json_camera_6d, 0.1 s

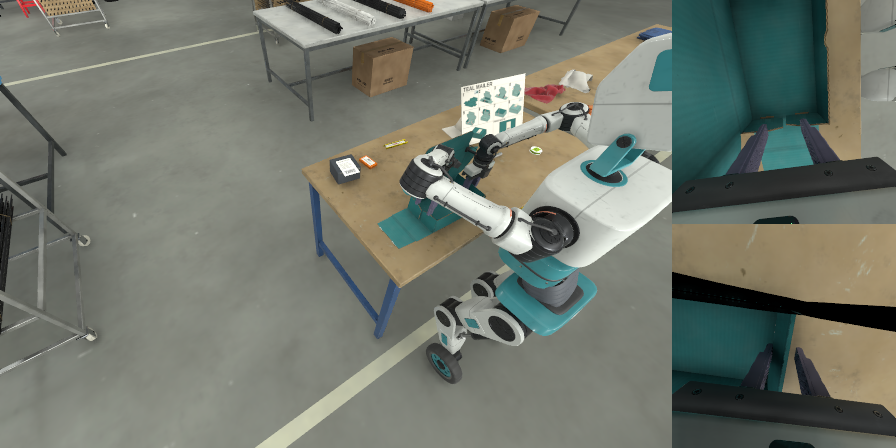R 597 -144 1279, 2 63 78, 86 -40 31, 40. L 362 -72 1151, 0 63 78, 52 66 -54, 60. Base. Camera 1721, -1 -63 -78
{"right": {"position": [0.597, -0.144, 1.279], "rotation": [-0.507, -0.666, 0.547, 0.862, -0.404, 0.307], "gripper": 0.040}, "left": {"position": [0.362, -0.072, 1.151], "rotation": [0.854, -0.408, 0.322, 0.520, 0.664, -0.537], "gripper": 0.060}, "base": [0.000, 0.000, 0.000]}

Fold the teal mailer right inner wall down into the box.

{"right": {"position": [0.597, -0.145, 1.280], "rotation": [-0.507, -0.666, 0.547, 0.862, -0.404, 0.307], "gripper": 0.000}, "left": {"position": [0.362, -0.065, 1.156], "rotation": [0.853, -0.408, 0.325, 0.521, 0.660, -0.541], "gripper": 0.060}, "base": [0.000, 0.000, 0.000]}
